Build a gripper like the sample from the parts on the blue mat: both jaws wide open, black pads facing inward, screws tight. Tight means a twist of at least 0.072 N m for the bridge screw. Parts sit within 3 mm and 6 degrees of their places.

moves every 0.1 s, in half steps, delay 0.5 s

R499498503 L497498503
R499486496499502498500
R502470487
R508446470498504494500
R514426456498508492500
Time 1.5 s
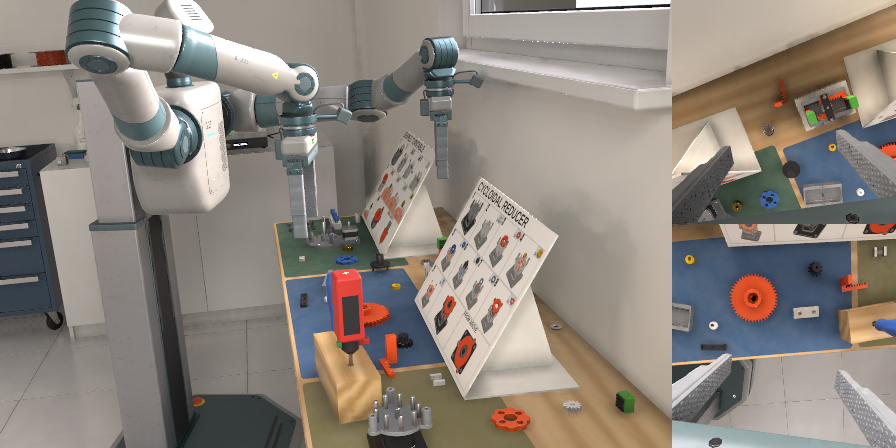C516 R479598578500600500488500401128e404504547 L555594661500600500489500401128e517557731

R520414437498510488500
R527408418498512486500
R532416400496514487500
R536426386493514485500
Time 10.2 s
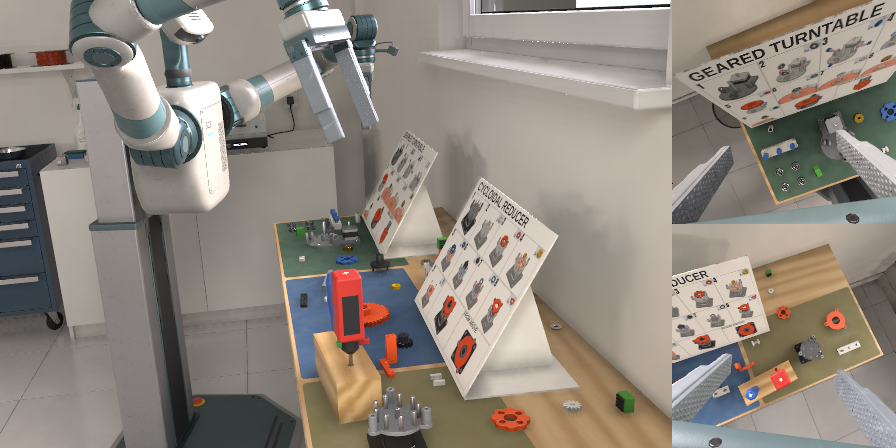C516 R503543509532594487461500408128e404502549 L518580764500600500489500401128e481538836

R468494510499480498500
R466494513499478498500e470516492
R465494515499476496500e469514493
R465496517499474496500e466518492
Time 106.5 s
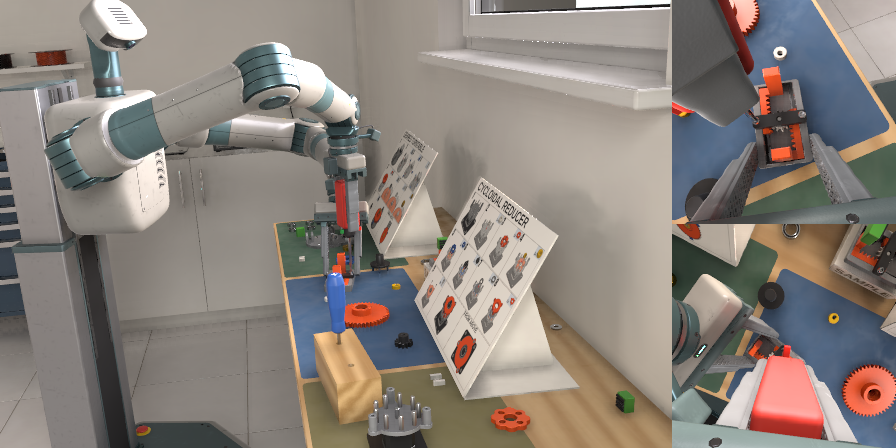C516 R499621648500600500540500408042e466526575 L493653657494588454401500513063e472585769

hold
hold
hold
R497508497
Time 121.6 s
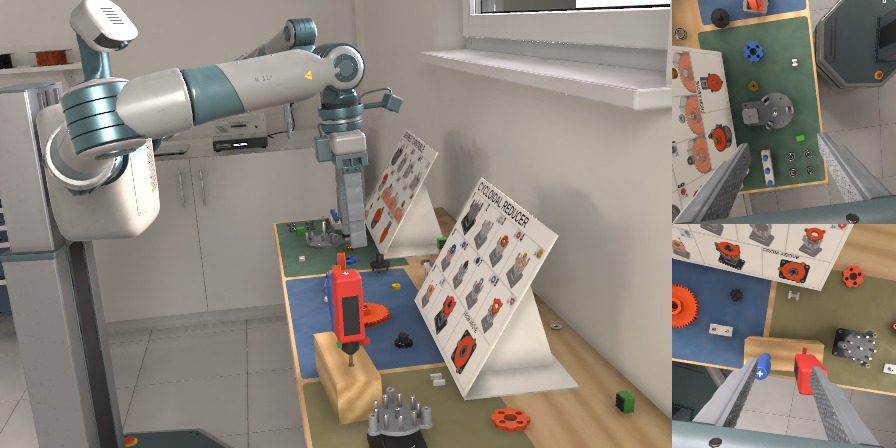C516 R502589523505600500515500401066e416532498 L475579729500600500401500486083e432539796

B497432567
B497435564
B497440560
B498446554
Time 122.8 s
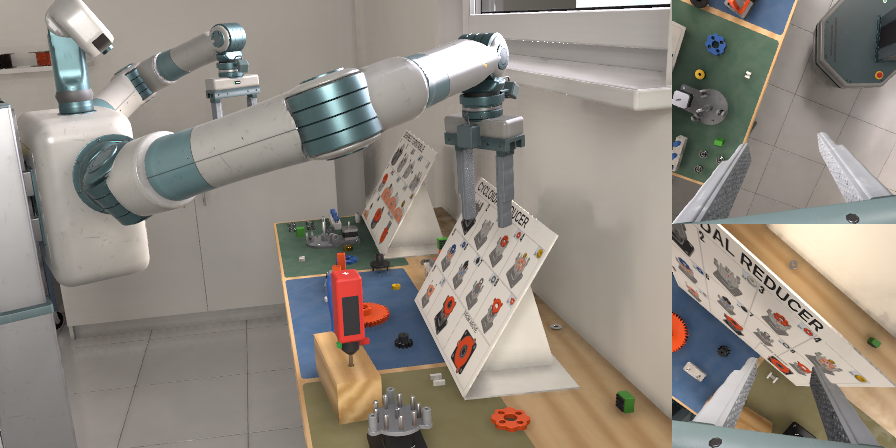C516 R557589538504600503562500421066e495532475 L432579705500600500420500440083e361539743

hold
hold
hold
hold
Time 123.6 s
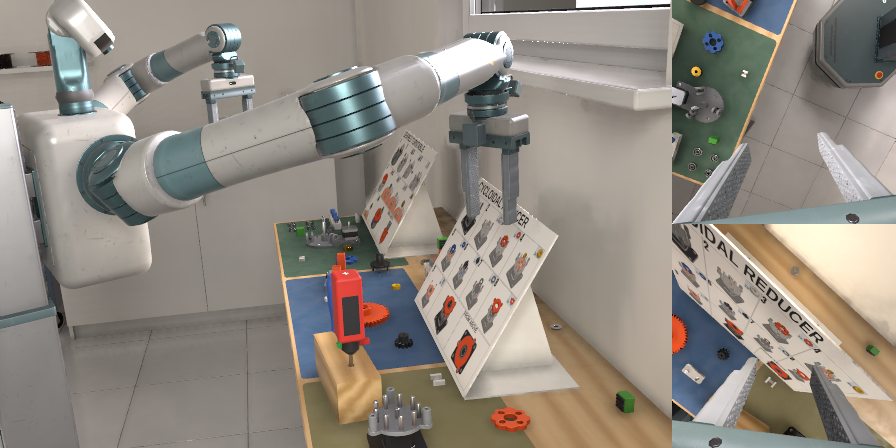C516 R559589540504600503563500422066e499532475 L430579704500600500421500438083e357539739

R486428416500502500500
R488418400
R492422388500504500500
R506450385501508498500e470506461
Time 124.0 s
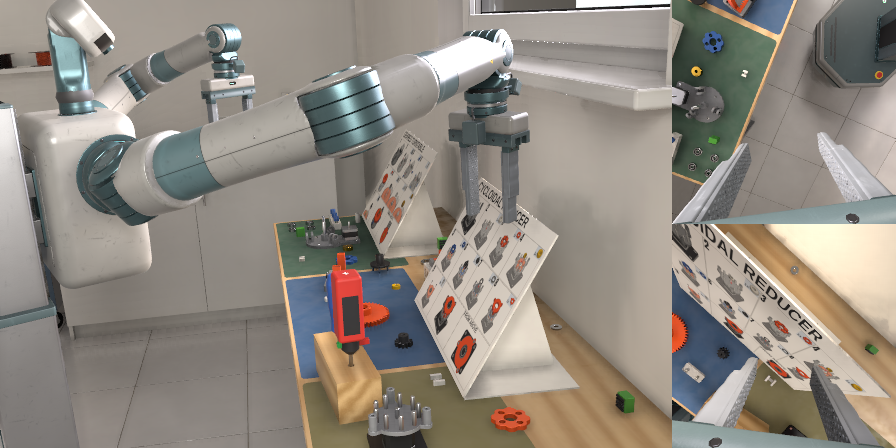C516 R558587539504600503563500423066e499532475 L430579704500600500421500438083e357539739

R521488386501512498500
R541536396501516498500
R557572408501520496500
R568600421500522494500
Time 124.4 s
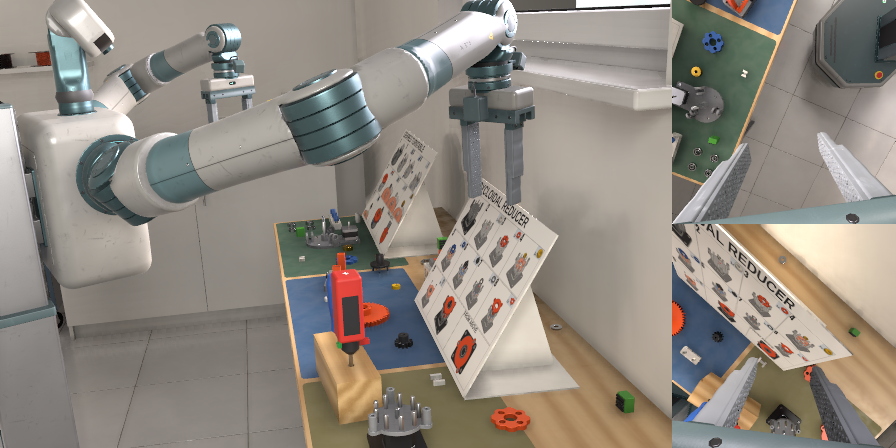C516 R557575524504600504563500422066e494532468 L430579704500600500421500438083e357539739

R572614433500522494500
R573620446500522494500e511532504
R575626459501522492500e520526514
R574628472501522492500e527522525
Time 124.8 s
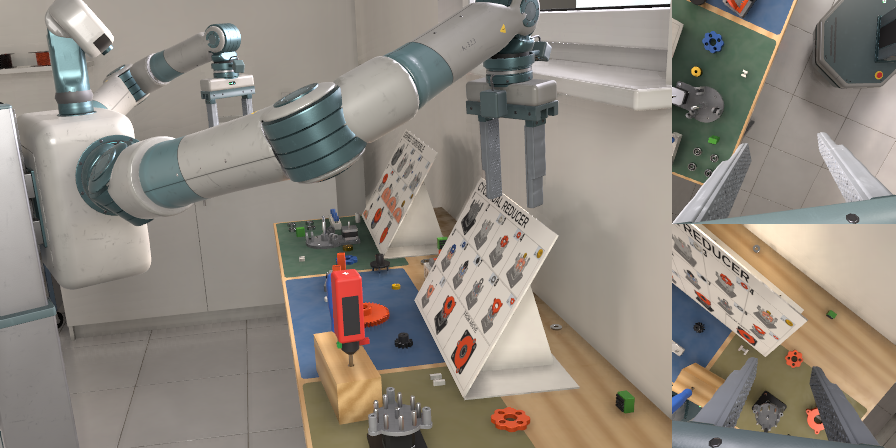C516 R560573507505600505558501418066e489535461 L430579704500600500421500438083e357539739

R575632483501522492500e534522536
R575632487503522492500
R574632491501520492500
R571628492501520492500
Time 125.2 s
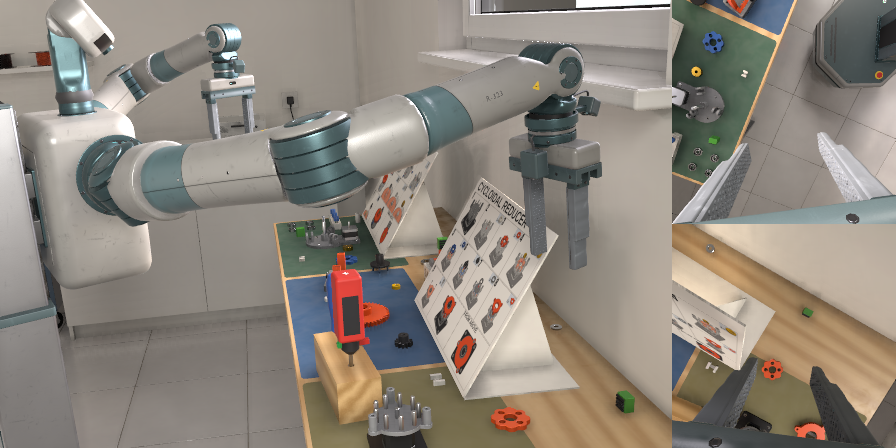C516 R574595493508600505545501411066e490543459 L430579704500600500421500438083e357539739

R564618500501518492500
R551598519501514492500
R534578536500510494500
R517556540e525522541
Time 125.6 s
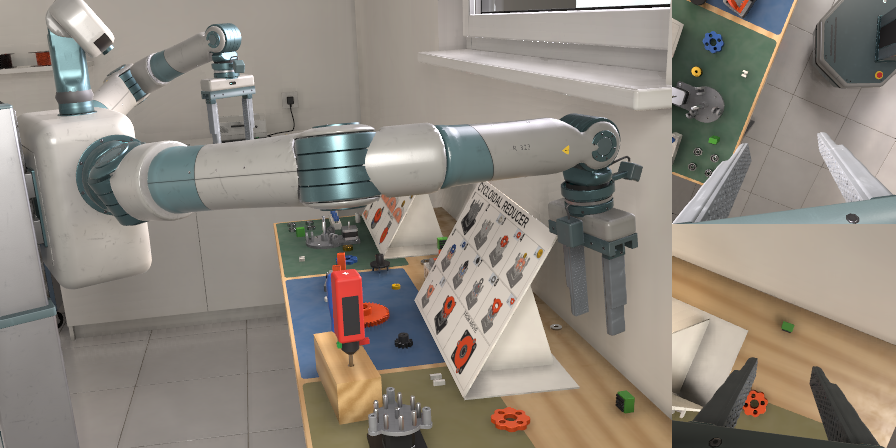C516 R588618489512599505532500405066e495547465 L430579704500600500421500438083e357539739

R506540530
R501522515501500498500
hold
hold
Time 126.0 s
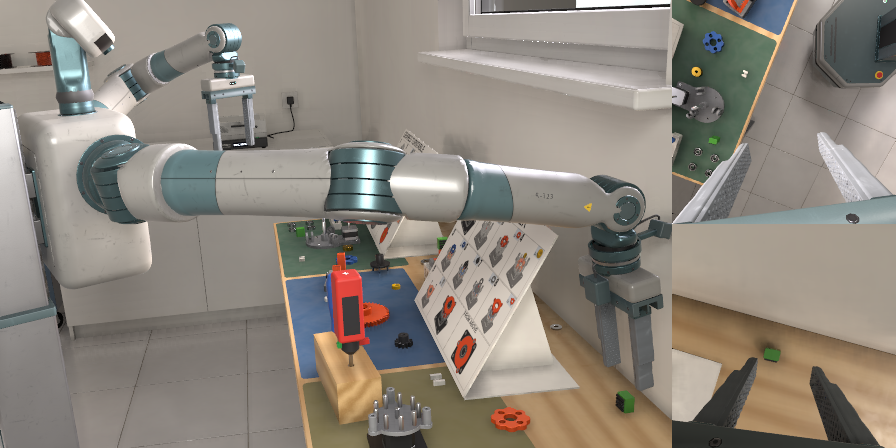C516 R598639490515599504523500403066e504555475 L430579704500600500421500438083e357539739

hold
hold
hold
R496508500500502500478
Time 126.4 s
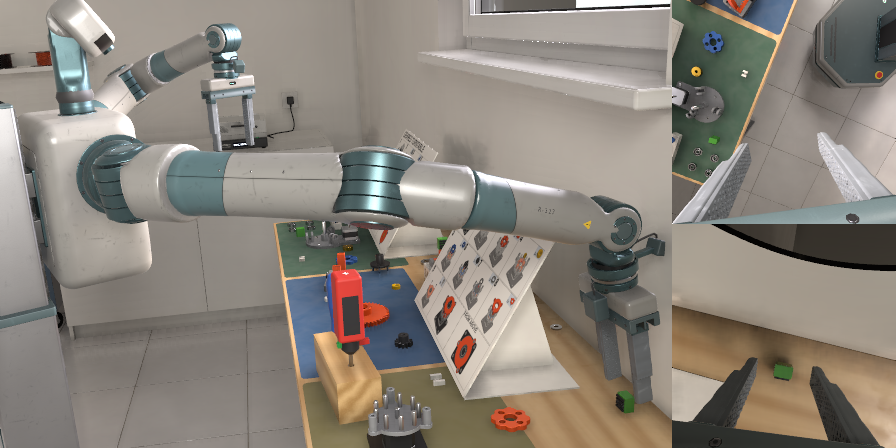C516 R600646494517599503521500402066e507558480 L430579704500600500421500438083e357539739

R494520500500504500500
R494532500
R496534500
R497524501
R497510501
hold
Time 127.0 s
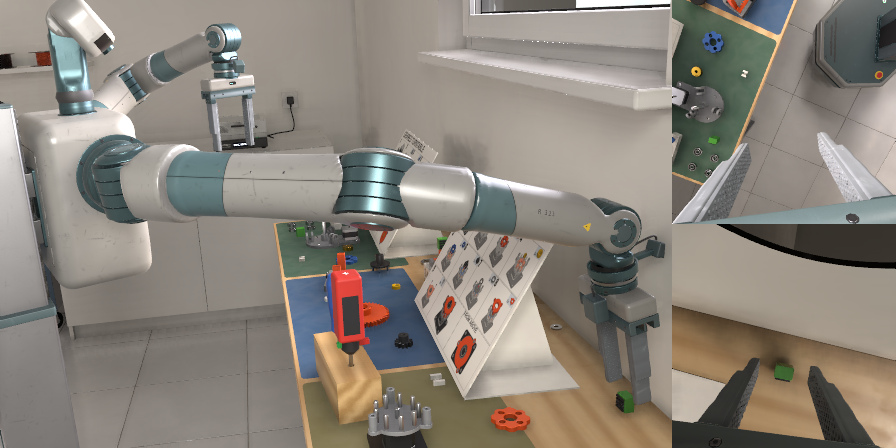C516 R600647494517599504521500402046e507558480 L430579704500600500421500438083e357539739

hold
R498496499501500498473
hold
hold
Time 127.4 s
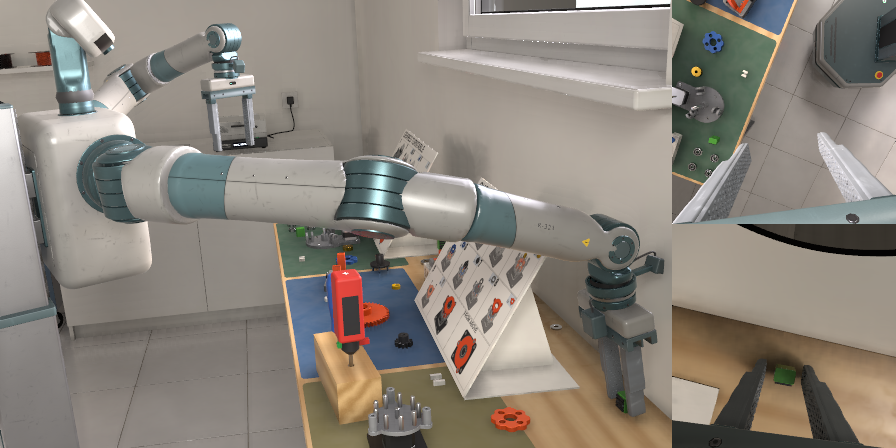C516 R600653494517599503520500402044e507561481 L430579704500600500421500438083e357539739

hold
R496494500
R492476497500500500492
R488450491
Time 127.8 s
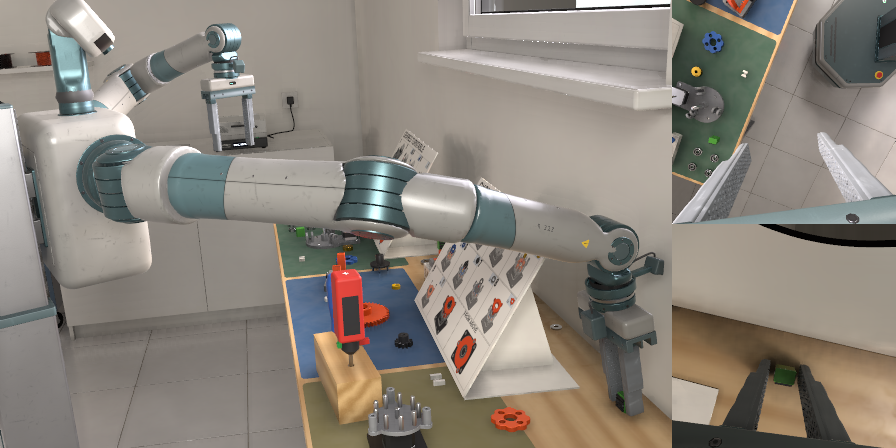C516 R600653494517598504520500402023e507561481 L430579704500600500421500438083e357539739

R478418479
R469394469
R460376459
R456364456
R455358454
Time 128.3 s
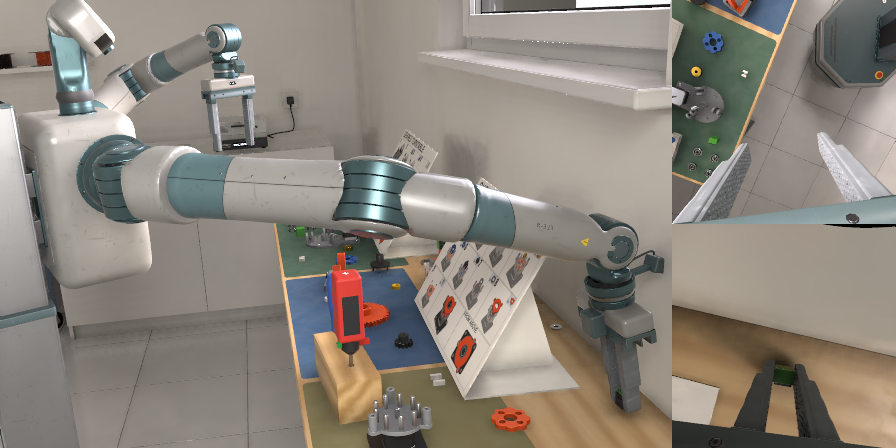C516 R600651494517598504520500402024e507561480 L430579704500600500421500438083e357539739

R455356454
R453356459
R452358469499498502500
R449366498499492502500e480466484
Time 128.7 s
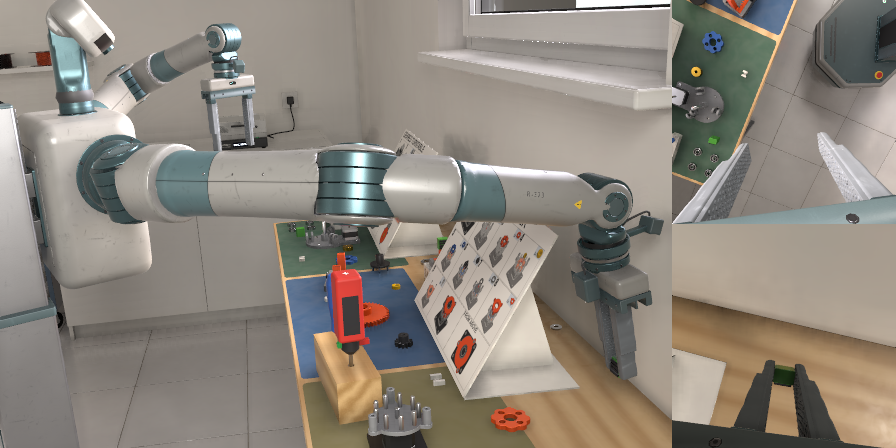C516 R595633488518598504520500402024e501554470 L430579704500600500421500438083e357539739

R450380533499484502500
R452404578499476502500
R456426614499470502500
R460448639499468502500
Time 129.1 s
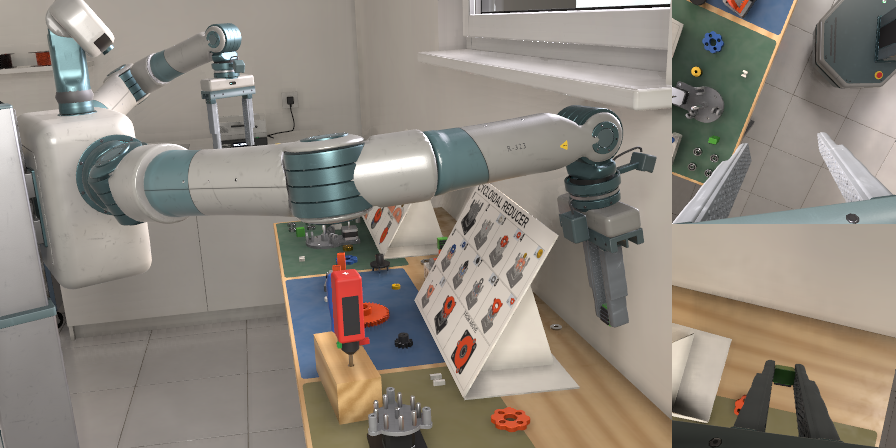C516 R587608481518598504520501402024e492549461 L430579704500600500421500438083e357539739

R462462648499466502500e526464539
R465470653499466502500e528462546
R465472653502466501500e532460552
R465472653502466501500e535462560
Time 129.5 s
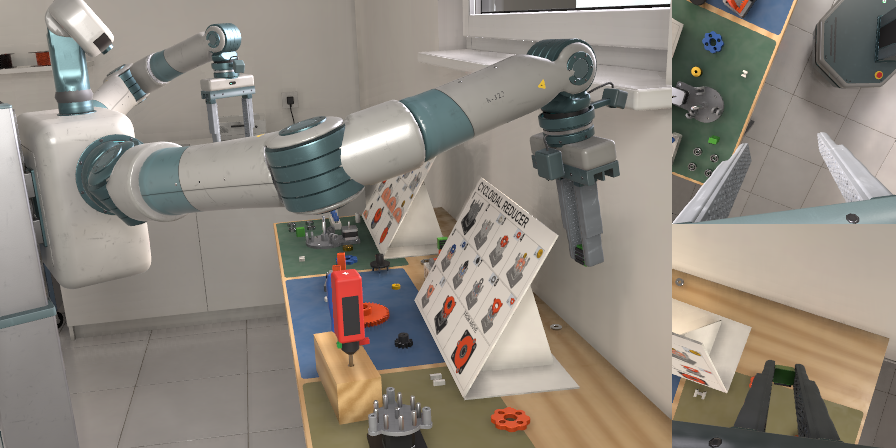C516 R579588488518598506530500405024e489544457 L430579704500600500421500438083e357539739

R465472653502466501500e534462564
R465472653502466501500e539462574
R465472651502466501500e539462580
R464472651502466501500e537462586
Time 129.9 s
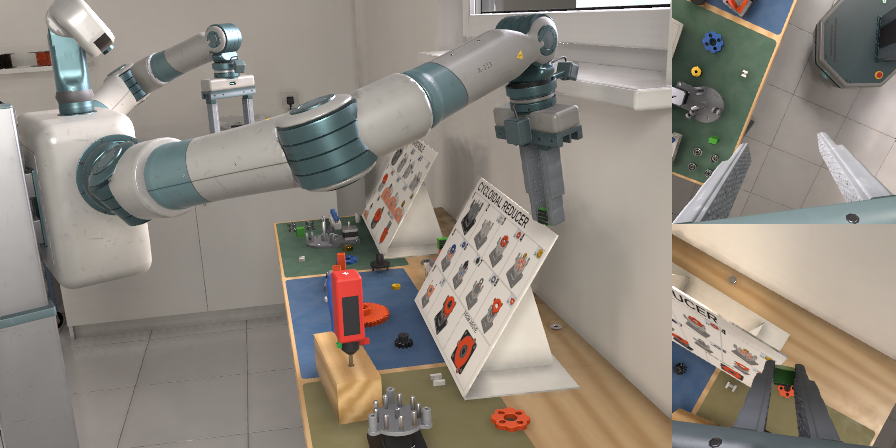C516 R573581513516598508548499412024e492539463 L430579704500600500421500438083e357539739

R465474641500468500500e532464586
R474482599500478500500
R486490548502488501500
hold
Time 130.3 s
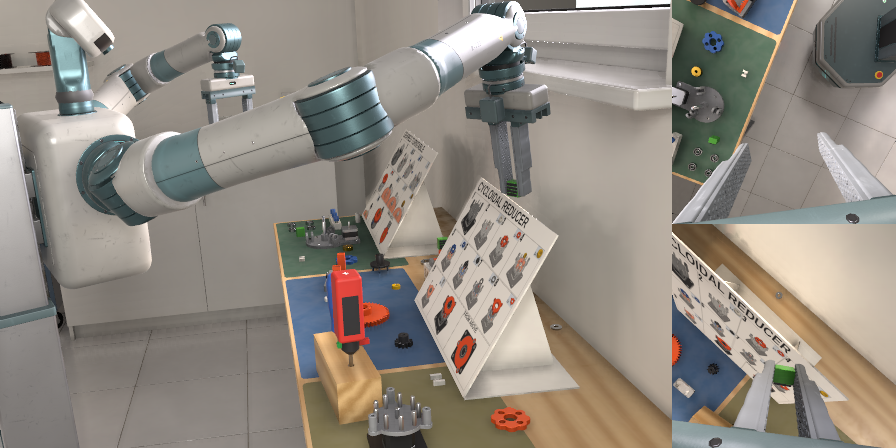C516 R567577540514598511565499424024e498532474 L430579704500600500421500438083e357539739

hold
hold
hold
hold
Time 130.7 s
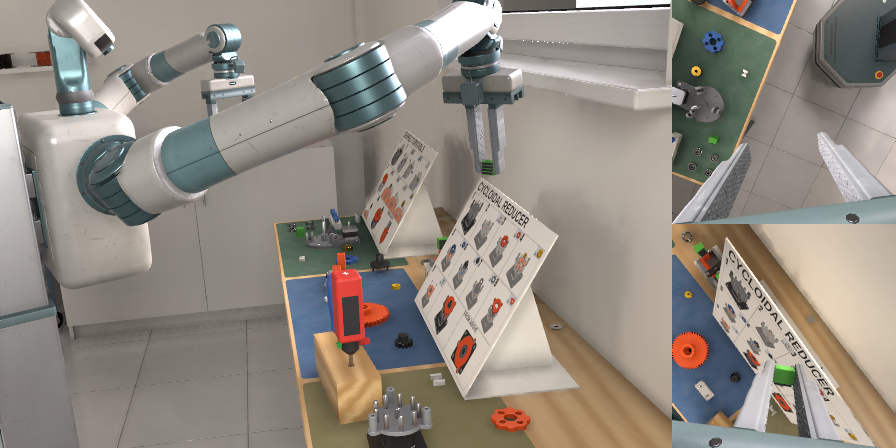C516 R563573563511599512577499437024e504526488 L430579705500600500421500438083e357539739

R487488553499488497500
R475480602499476497500
R463478642498468499500e527468606
R453484649500468500500e524470609
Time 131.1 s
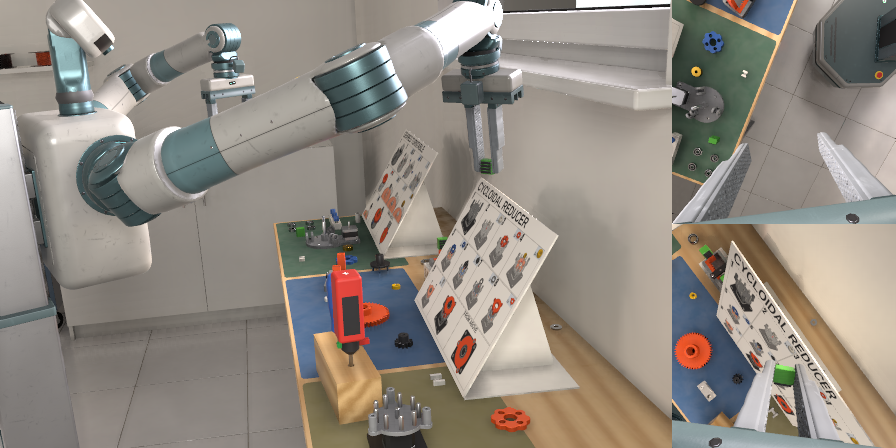C516 R562573563511598514578501437024e504526488 L430579704500600500421500438083e357539739

R440494644502468501500e519478599
R424510632503470499500e516488585
R407530615503474499500e513498564
R396544598502478501500e510504553
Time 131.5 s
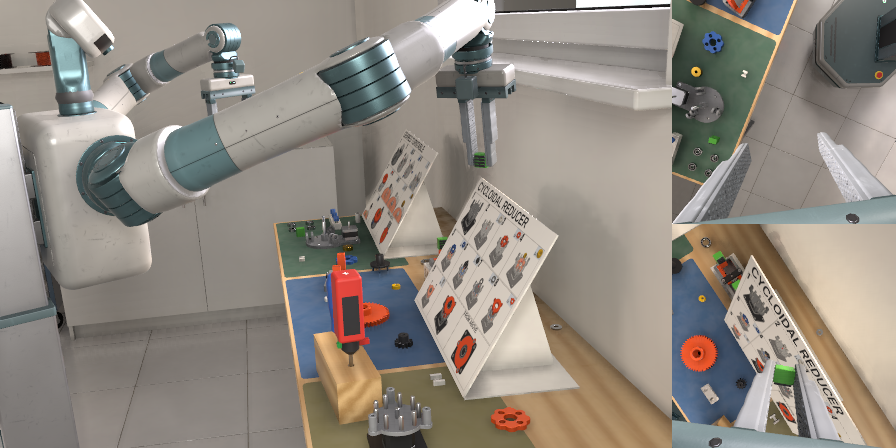C516 R560571574510598514583499444024e506524493 L430579704500600500421500438083e357539739

R386558584502480501500e509508544
R381566573502482501500e510512542
R379570568502484501500e511512547
R378570564501486503500e510512553
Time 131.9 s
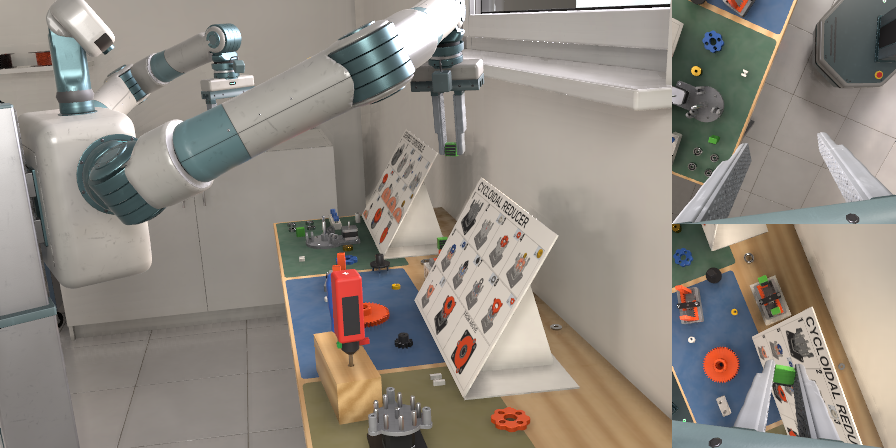C516 R550571599507599515592499461024e509519511 L430579705500600500421500438083e357539739

R378570564501486503500e509512563
R382574565501486503500e510518572
R390580572502486501500e509522586
R401586577502488501500e506528598
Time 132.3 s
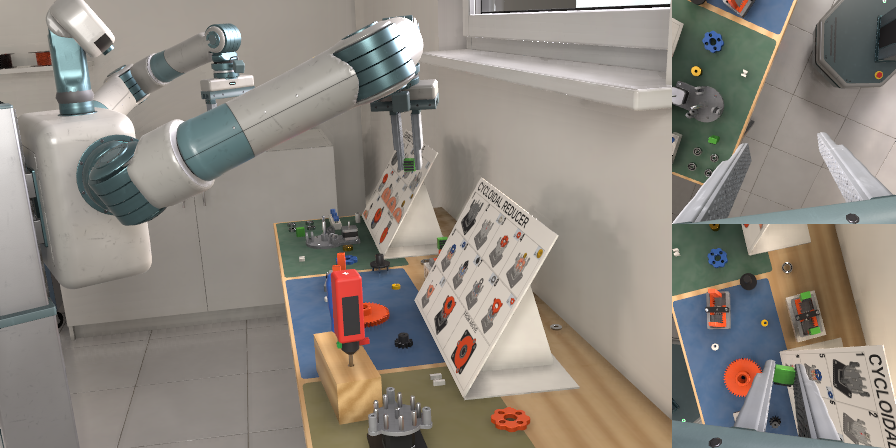C516 R530582615506598516596499473024e510520519 L430579705500600500421500438083e357539739

R419596585502490501500e505538608
R439602590502492501500e503552614
R463608595e500564615
R480610595e495570611
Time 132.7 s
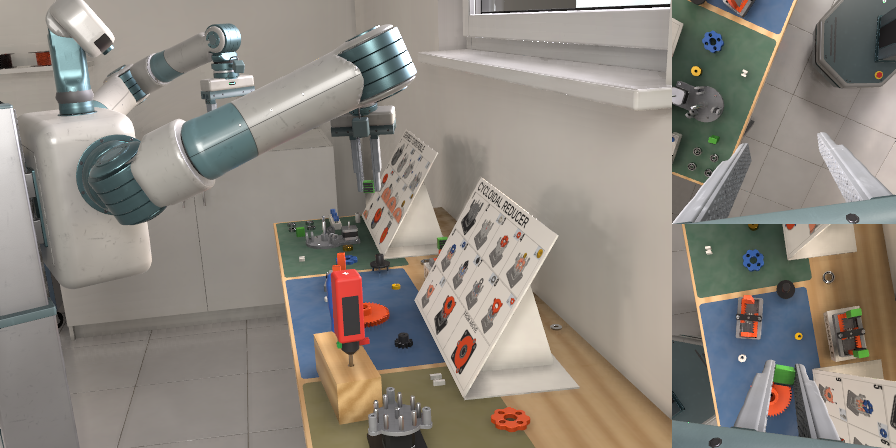C516 R509595627504598517598499481024e512521529 L430579705500600500421500438083e357539739

R493602589e490568601
R497590578
R501572556
R501556532
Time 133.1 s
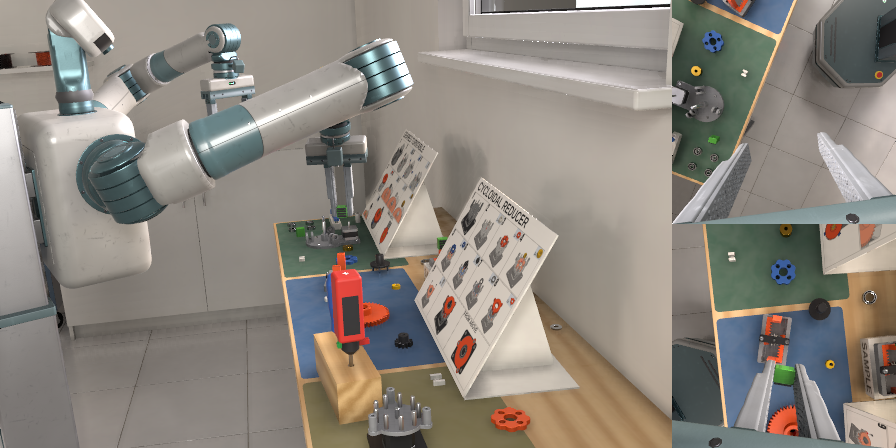C516 R495612643503599517599499487024e513527547 L430579705500600500421500438083e357539739

R504532512
hold
R503500499500500500500
hold
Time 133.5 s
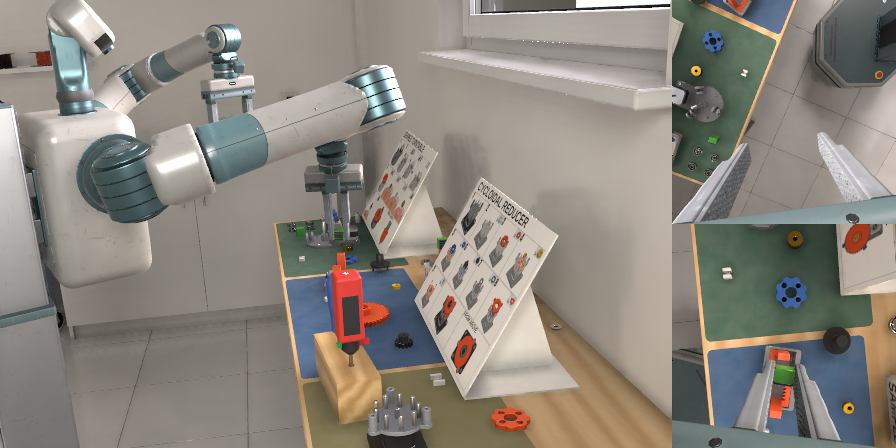C516 R494629657502599517599500487024e511538566 L430579705500600500421500438083e357539739

R499498497
hold
hold
R501498496
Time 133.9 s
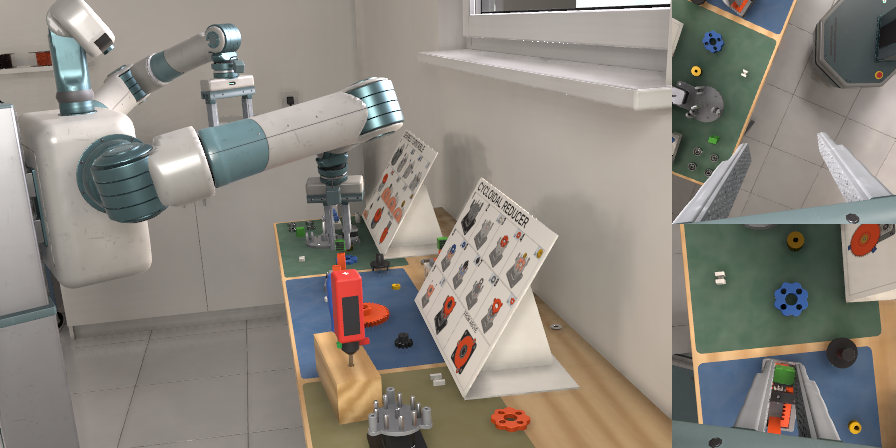C516 R494636661503598518599499487024e511544570 L430579705500600500421500438083e357539739

R502500494
hold
hold
hold
R498500495
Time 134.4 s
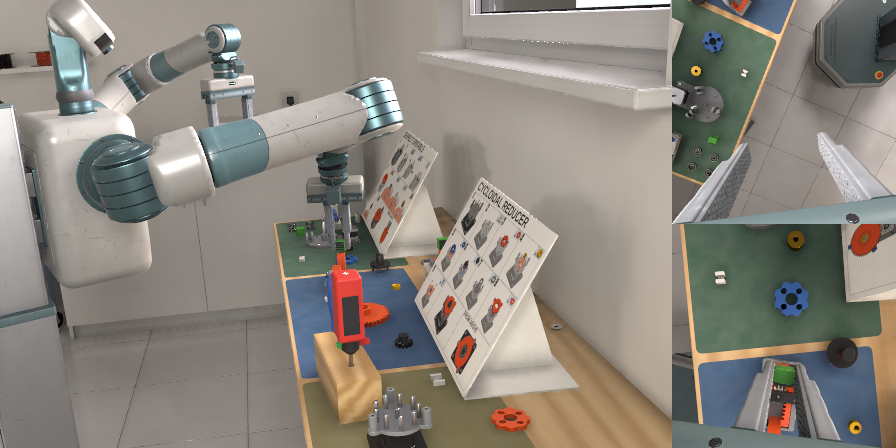C516 R494636661503598517599500487024e511544571 L430579705500600500421500438083e357539739

R496502492500498500500
R496506492
R498508493
R500508496
R499508497
R499508497
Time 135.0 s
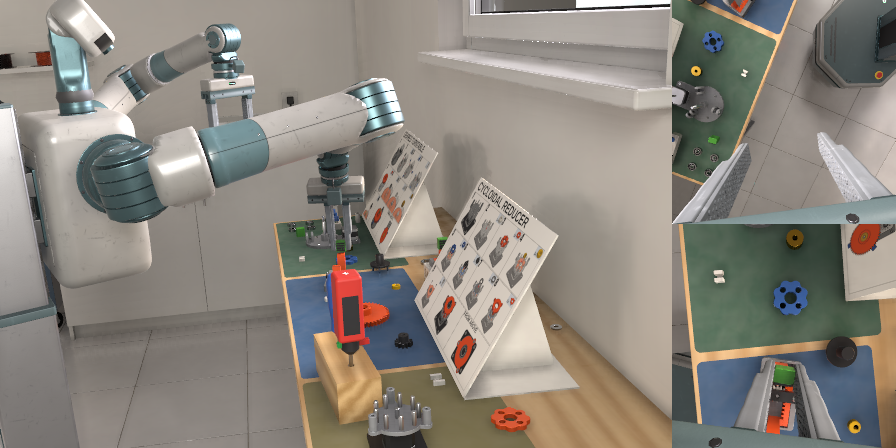C516 R494637661503598517599500487024e511544570 L430579705500600500421500438083e357539739

R499508497
hold
hold
hold
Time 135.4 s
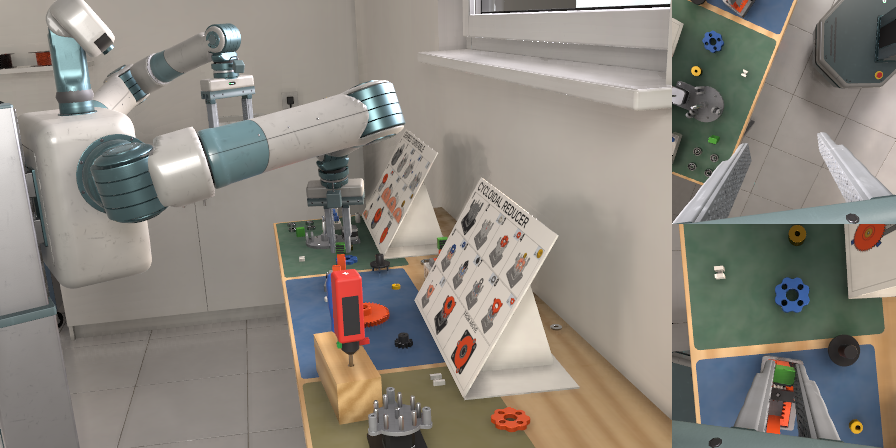C516 R494638660502598517599500488024e511545570 L430579705500600500421500438083e357539739

hold
hold
hold
R498498499
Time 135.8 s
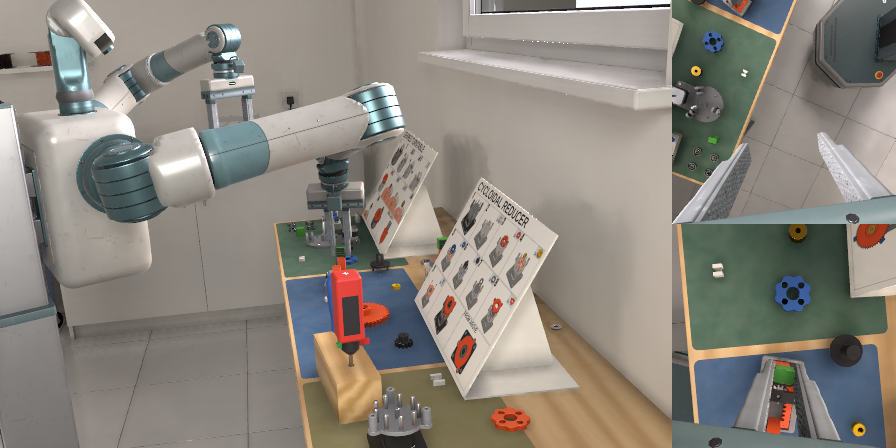C516 R494640660502599517599500488024e511546570 L430579705500600500421500438083e357539739

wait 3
R501508498
R500518500
R500524500
R498520499
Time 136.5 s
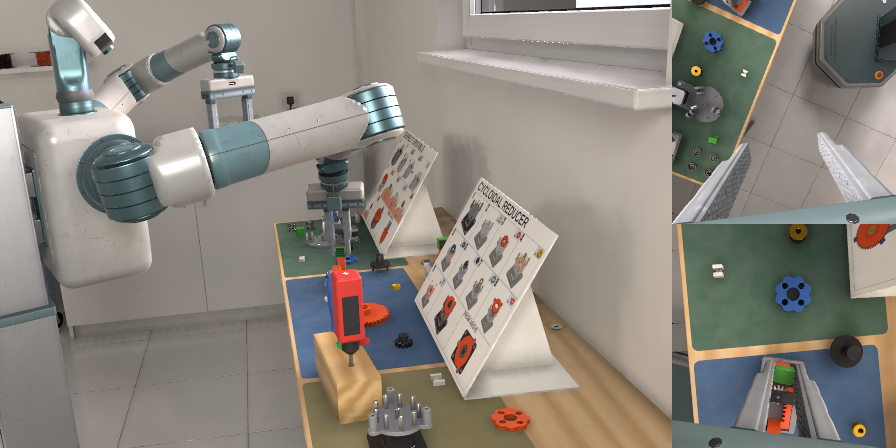C516 R494640660502598517599500488024e511546570 L430579705500600500421500438083e357539739

R499512497
Re498500506
hold
hold
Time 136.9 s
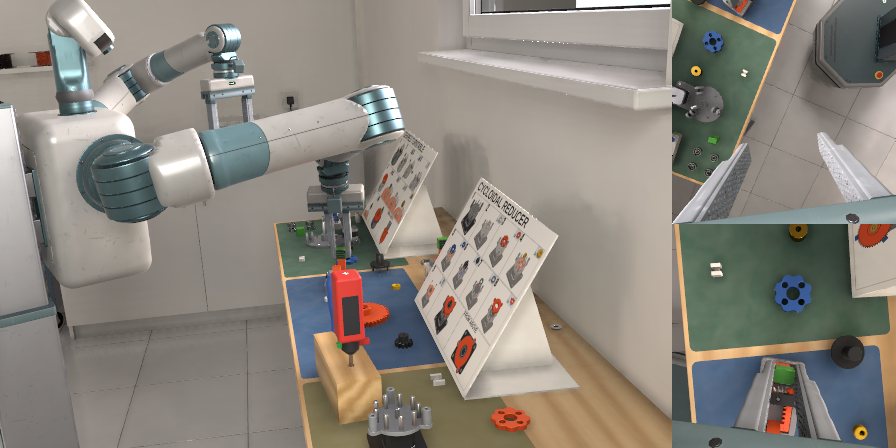C516 R494642661502599517599500488024e511547570 L430579705500600500421500438083e357539739

hold
R499502497500500500515 L509514510500504500461
R499500497 L520534527500506500500
R499482497 L536560547500512500500
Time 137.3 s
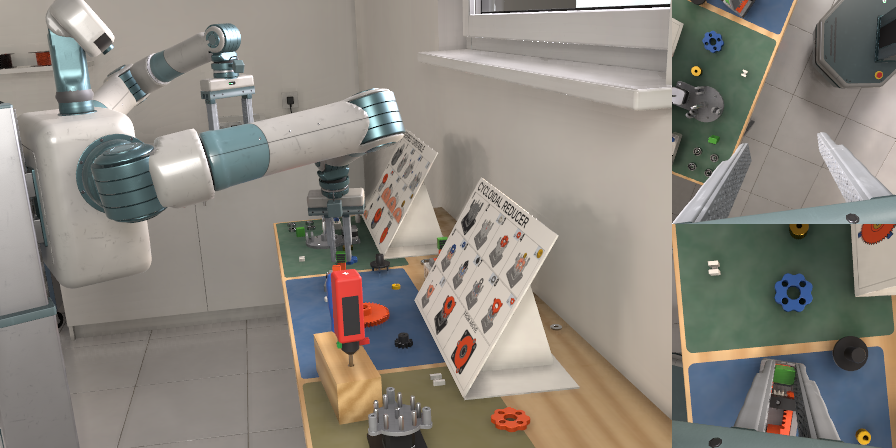C516 R494644661502598517599500488024e511548571 L430579705500600500421500438083e357539739

R500460496 L547578562500514500500
R502438490498504499500 L556594574501518498500
R504426478497506501500 L559602582503520499500
R509422452496508500500e504450459 L562606587503520499500e531546503
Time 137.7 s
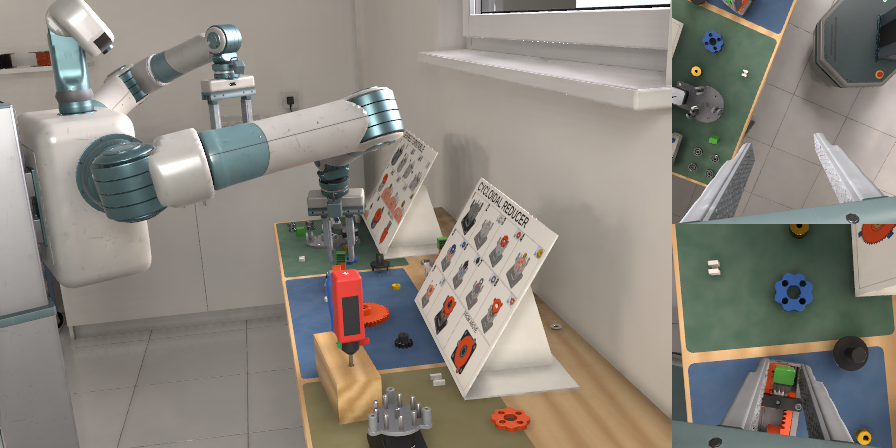C516 R494644661502598517599500488039e511548571 L431581706500600500421500439059e357539739

R515426420495510502500e512448432 L564608587503520499500e539544499
R519426392493512502500e515446407 L566610588503520499500e546544498
R523426374493514502500e515450390 L566610588503522497500
R525424369493514502500e510450380 L567610589503522497500
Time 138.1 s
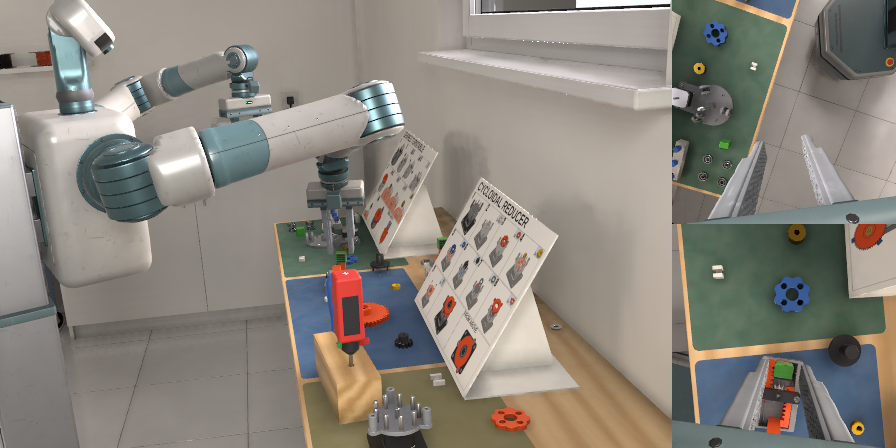C516 R494639660503599517599500488039e511545570 L438593715499600499416499445044e360546740

R526424367492514504500e504456378 L564608586503520497500
R524424366492514504500e498460378 L556606574503520497500
R524426366492514504500e493464376 L542600558503518497500
R524424366492514504500 L525584535503514497500
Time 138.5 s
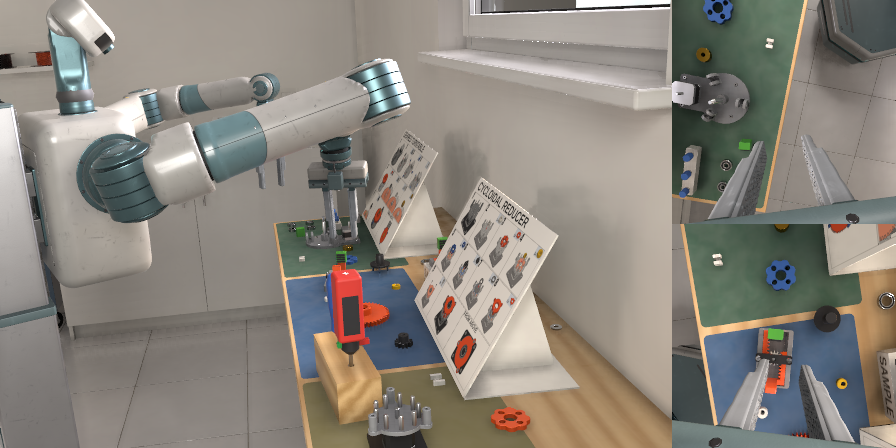C516 R497624646503599514598500481039e513535559 L451615733499600499410498457044e366554740

R525424364490514503500 L512564515
R525424364490514503500 L506538502
R524424366490514503500
R526424367492516504500e466488385
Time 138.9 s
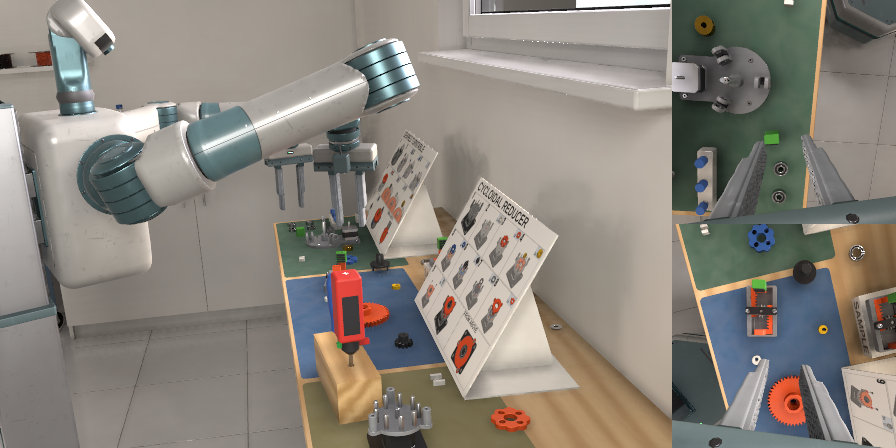C516 R501611623503599510596500472039e514526537 L462635748499600499405499469044e376563738

R525426369492514504500e462492390 L499498497500500500500
R522430376493514502500e463496405
R519438392493512502500e468504420
R515452414493510502500e475502442
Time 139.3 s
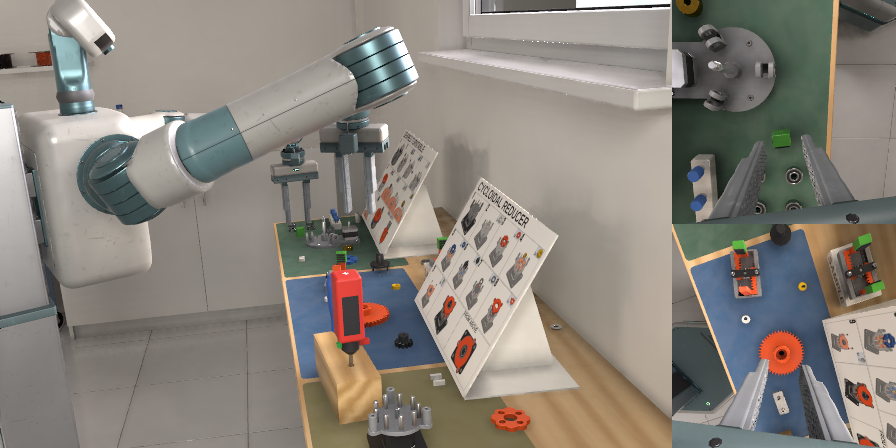C516 R506597600502600506593500464039e511522514 L464646751500600500404500474044e380569737

R510466438495506502500
R505480463
R502490484
hold
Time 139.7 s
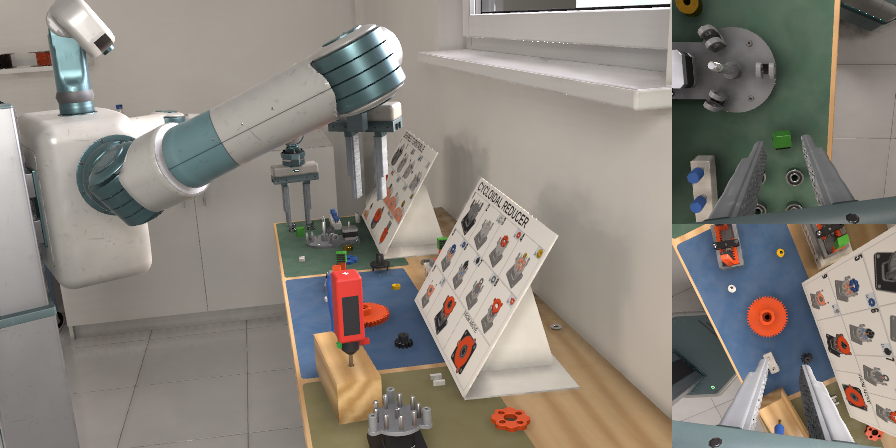C516 R510585577501600503590500456039e504520493 L464646751500600500404500474044e380569737

hold
hold
hold
hold
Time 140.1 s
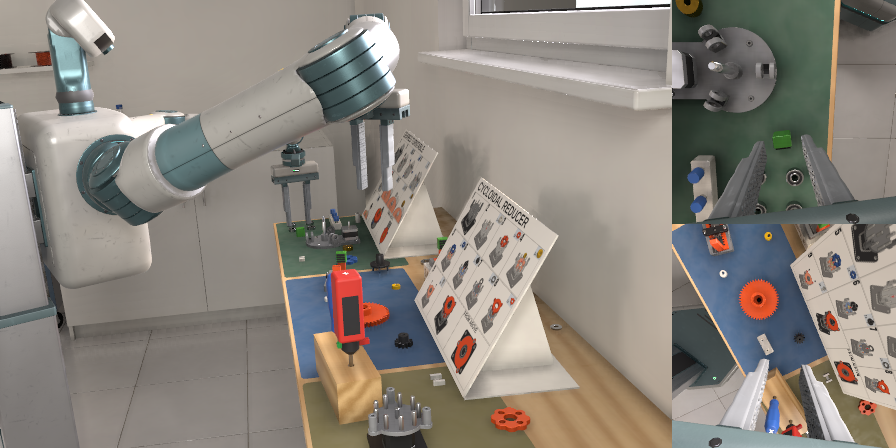C516 R512579567500600501588501453039e500521483 L464646751500600500404500474044e380569737

L500496500
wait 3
L500512494500502500500
L503528492501504498500
L503540492
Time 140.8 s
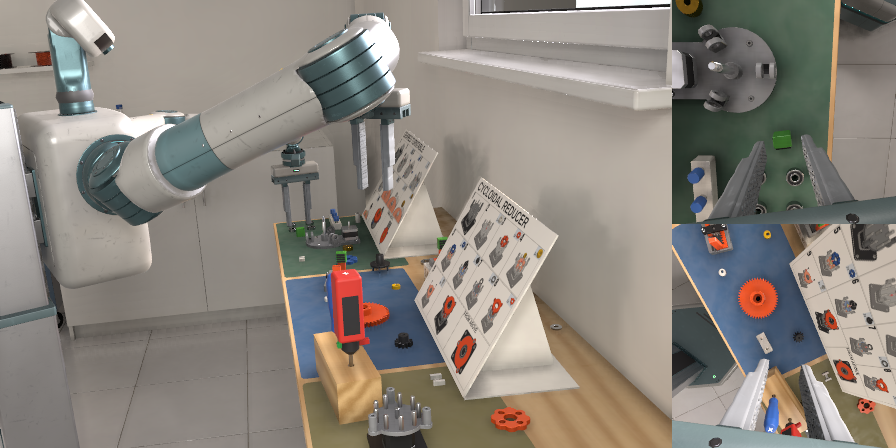C516 R512579567500600500588500453039e500521483 L464646751500600500404500474044e380569737

L501538496
L499526497
hold
hold
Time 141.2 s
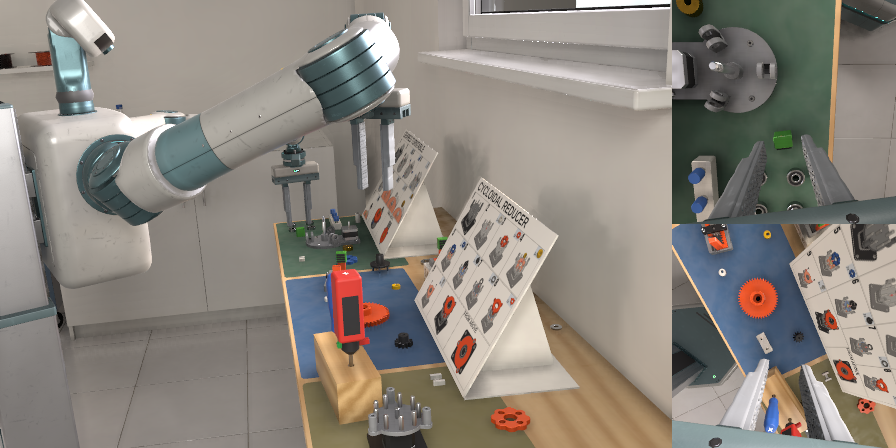C516 R512579567500600500588500453039e500521483 L464646751500600500404500474044e381569737

hold
L499498497500500500472
hold
hold
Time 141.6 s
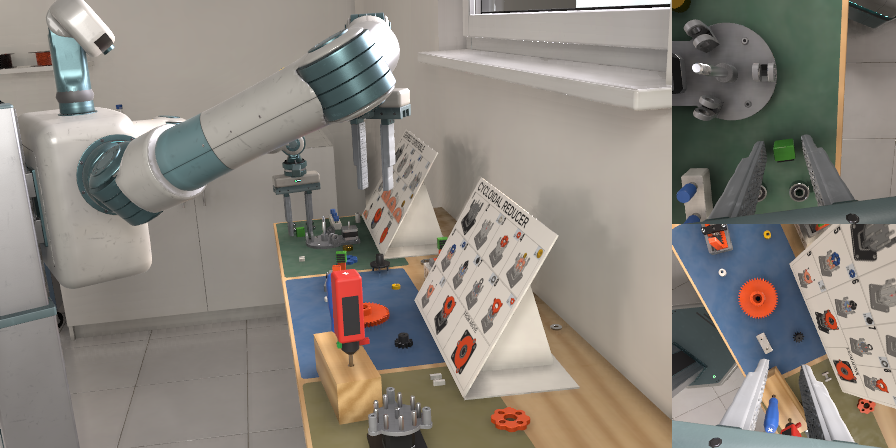C516 R512579567500600500588500453039e500521483 L465653750500600500403500475044e381573736

hold
hold
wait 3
L498494499
L498476499500500500492
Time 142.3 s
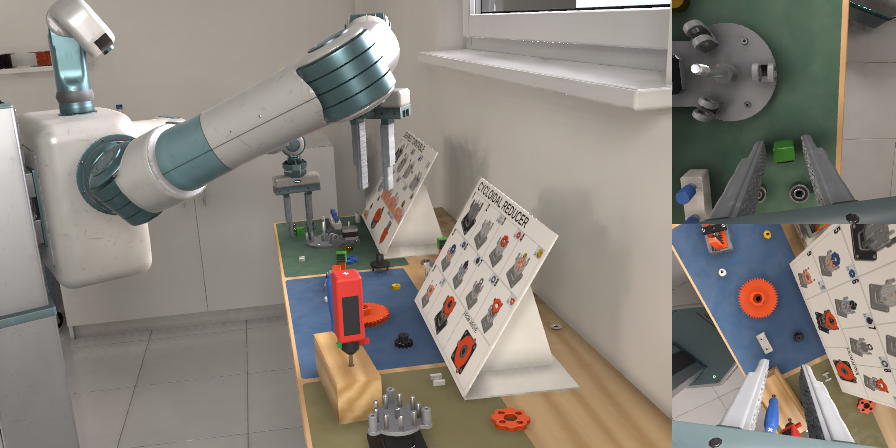C516 R512579567500600500588500453039e500521483 L465653750500600500403500475042e381573736

L498452499
L498420499e501462503
L500398496e506454502
L507394481500502500500e511452500
L518406462e523458496
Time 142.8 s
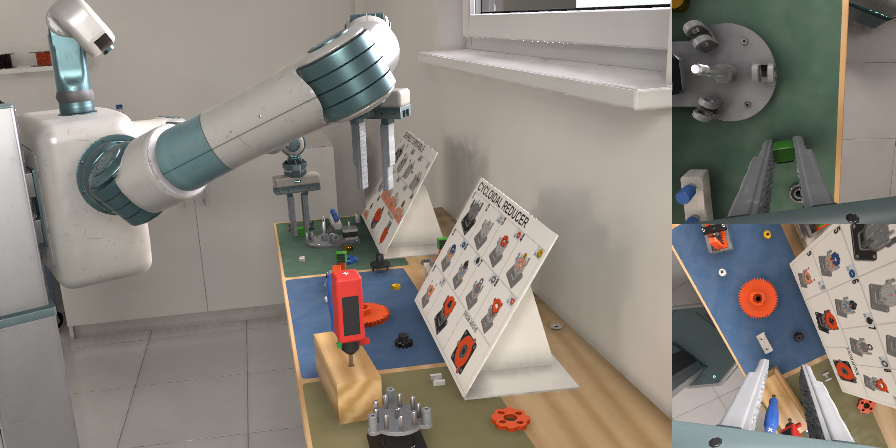C516 R512579567500600500588500453039e500521483 L465653750500600500403500475023e381573736

R498500499 L536434432499504502500e538472489
L550458405499504502500e554480481
L554480381499508502500
L551490367500512500500
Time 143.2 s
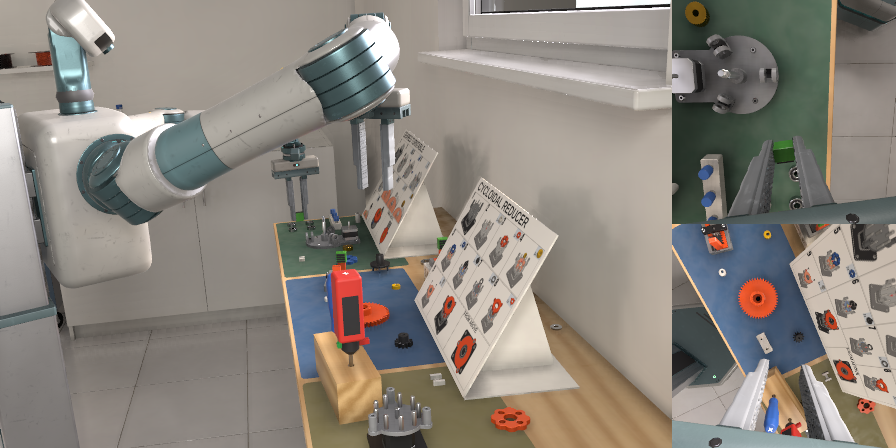C516 R512579567500600500588500453039e500521483 L465639750501600500403501475023e380567737

L541494360500516500500
L531492354498520499500
L524492353498522499500e557496474
L520492352498524499500e562494470
